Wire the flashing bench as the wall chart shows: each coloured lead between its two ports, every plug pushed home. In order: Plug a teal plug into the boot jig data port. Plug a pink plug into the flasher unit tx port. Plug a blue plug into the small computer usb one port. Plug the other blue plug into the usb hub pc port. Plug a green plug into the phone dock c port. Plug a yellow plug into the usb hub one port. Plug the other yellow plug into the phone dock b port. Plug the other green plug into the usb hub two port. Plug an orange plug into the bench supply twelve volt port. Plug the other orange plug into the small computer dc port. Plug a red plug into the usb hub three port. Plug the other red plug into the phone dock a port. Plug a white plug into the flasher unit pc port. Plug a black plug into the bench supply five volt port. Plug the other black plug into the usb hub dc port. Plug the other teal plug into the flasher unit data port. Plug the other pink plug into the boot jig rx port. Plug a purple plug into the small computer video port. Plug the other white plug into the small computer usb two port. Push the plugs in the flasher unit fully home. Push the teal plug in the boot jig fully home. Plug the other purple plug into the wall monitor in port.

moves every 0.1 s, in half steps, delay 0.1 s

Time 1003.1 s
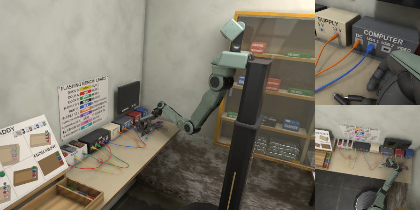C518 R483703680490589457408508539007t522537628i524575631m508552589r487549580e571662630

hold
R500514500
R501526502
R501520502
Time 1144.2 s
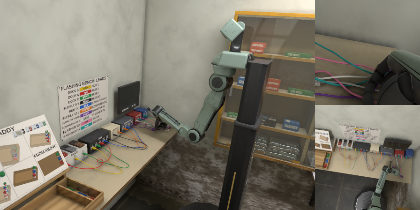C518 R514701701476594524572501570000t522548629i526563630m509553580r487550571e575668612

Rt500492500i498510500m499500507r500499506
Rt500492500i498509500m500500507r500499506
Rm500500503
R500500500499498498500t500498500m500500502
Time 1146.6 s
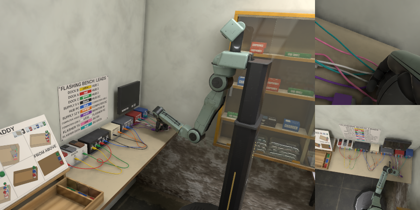C518 R517705698484598514564499577003t522540628i524573631m508552590r487548580e576669612

Rt500504500i500499500
Rt500503500i500501500
Rt500503500
Rt500503500
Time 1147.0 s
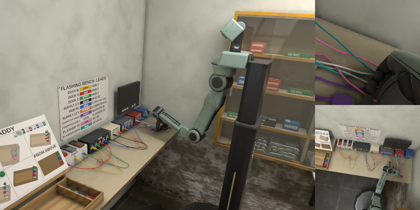C518 R517705698484598514564499577000t522545629i524571630m508552590r487548580e576669612

Rt500503500
Rt500504500
hold
Rt500504500
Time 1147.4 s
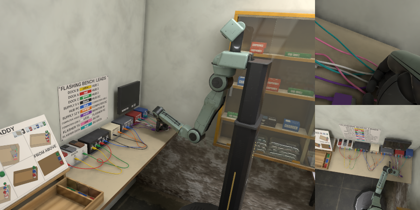C518 R517705698484598514564499577000t522549629i524572630m508552590r487548580e576669612

Rt500504500
Rt500504500
Rt500500499i500498500m500500499
Rt500502498i500496499m500500497r500500497
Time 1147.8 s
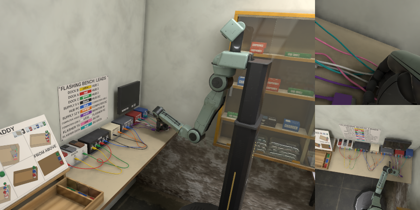C518 R517705698484598514564499577000t522553629i524572630m508552590r487548580e576669612

Rt501503497i501494498m500499496r500500496
Rm500500496
Rm500500496r500500497
Rm500500496r500500497
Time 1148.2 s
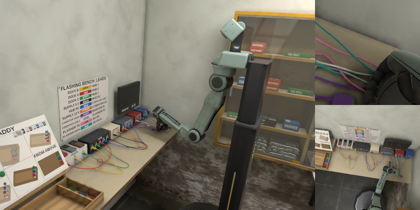C518 R517706698484598514564499577000t523553628i524570630m508552586r487548576e576669612

R499502498m500500496r500500497
R499490498m500500496r500501497
R508480491501502502500m500500496r500501497
R520474477504508507500m500500496r500501497
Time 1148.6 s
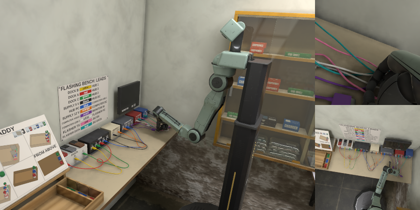C518 R517705698484598513564500577000t523553628i525570630m508552581r487549572e576669612

R532476461507512508500m500501497r500501497
R541482450509512508500m500501498
R544490445509512508500m500501499r500501498
R544498445509512508500m500501499r500502499
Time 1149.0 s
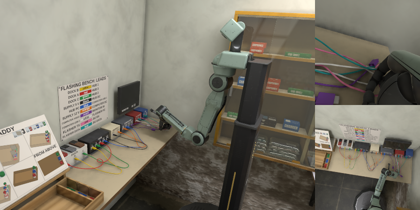C518 R523700691480596519569500572000t523553628i525570630m508553577r487550569e583671606

R534502459506510507500
R517502480
R503500495
R498500501500500500500
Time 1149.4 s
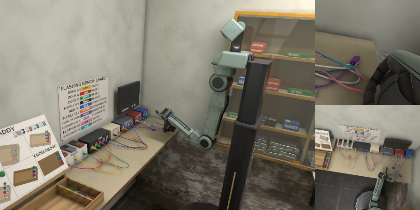C518 R531699683477594525574500567000t523552628i525570630m508554576r487552568e592672599

hold
hold
hold
hold
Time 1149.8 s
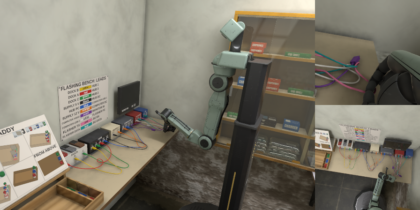C518 R531699683477594525574500567000t523552628i525570630m508554576r487552568e592672599

R509512495
R517524493
R517526495
R512522498
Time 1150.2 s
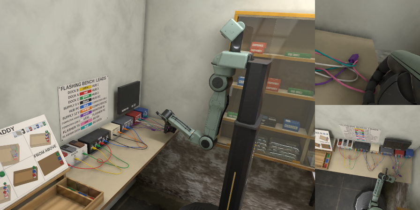C518 R532702682477594525574500567000t523552628i525570630m508554576r487552568e594672597

R506514500
R502506499
hold
hold
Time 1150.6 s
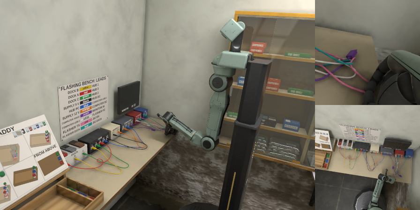C518 R534705682477594525574500567000t523552628i525570630m508554576r487552568e596673596

hold
Rt500501499i500497499m500499502r500499502
Rt500494500i500501500m500498508r500497507
Rt500488500i500503500m500499509r500498508
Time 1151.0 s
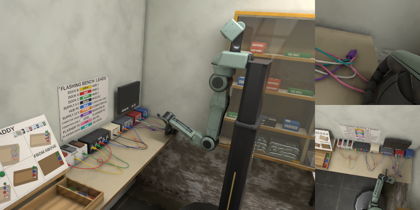C518 R534705682477594525574500567000t523552628i524569630m508554576r487552568e596673596

Rt500488501i500504501m500500507r500499507
Ri499503501r500499506
Rm500500505
hold
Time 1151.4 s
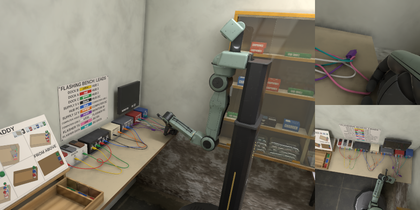C518 R534705682477594525574500567004t522540629i524573631m508553585r487549577e596673596

Rm500500503
Rm500500501
hold
R497488503
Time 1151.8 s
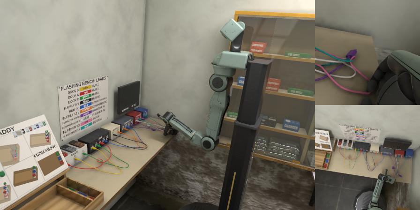C518 R534705682477594525574500567005t522539629i524573631m508552589r487548580e596673596

R492474509
R486470517494504495500
R480472523489510491500
R482482518491510492500
